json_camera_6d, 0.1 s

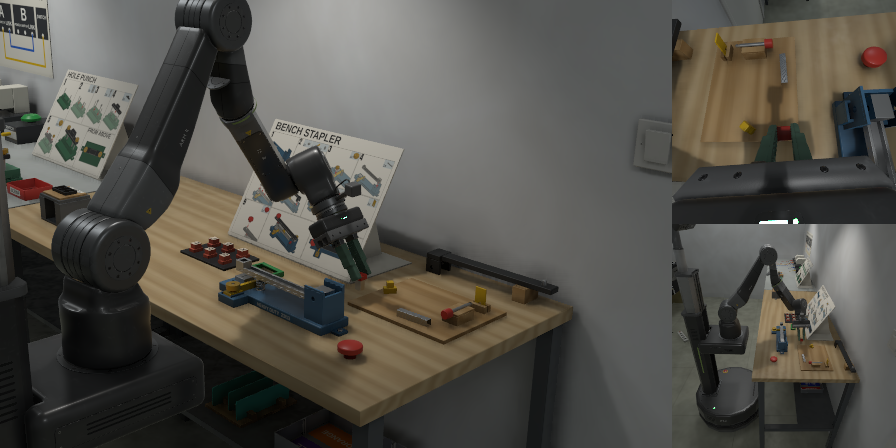R 46 93 1689, 42 90 -9, -67 24 -70, 19. Base. Camera 668, 2 -95 -30
{"arm": {"position": [0.046, 0.093, 1.689], "rotation": [0.610, -0.358, -0.707, -0.671, 0.242, -0.701], "gripper": 0.019}, "base": [0.000, 0.000, 0.000]}

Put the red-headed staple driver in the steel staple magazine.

{"arm": {"position": [0.005, 0.074, 1.692], "rotation": [0.604, -0.314, -0.732, -0.681, 0.273, -0.679], "gripper": 0.009}, "base": [0.000, 0.000, 0.000]}
